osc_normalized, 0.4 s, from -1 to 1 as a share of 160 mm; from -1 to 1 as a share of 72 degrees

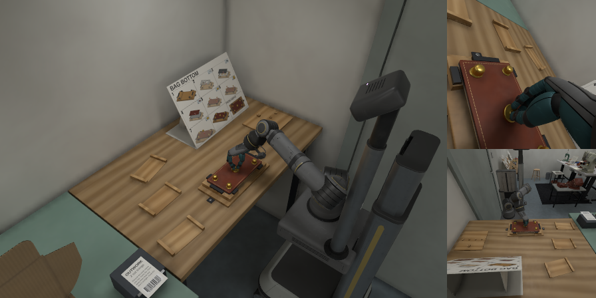R 392 184 64, 0 0 -100, 87 49 0, 3, tips 13 32 105, 20 47 106, 5 47 105. Base. Camera -179 1008 1006, 46 -60 -65, -79 -62 1

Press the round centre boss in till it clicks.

[0.000, 0.001, -0.037, 0.000, 0.000, 0.000, 0.93, 0.000, 0.000, 0.000, 0.000, 0.000, 0.000, 0.000, 0.000, 0.000, 0.000, 0.000, 0.000]
